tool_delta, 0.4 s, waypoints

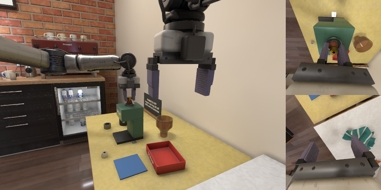R 72 51 272, 0 100 3, 98 -1 20, 94. L -65 165 653, 0 100 1, 96 0 27, 28. Camera 375, 0 23 97, 100 -1 0

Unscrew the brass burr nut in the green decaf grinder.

R500500500 L500500500500500604500
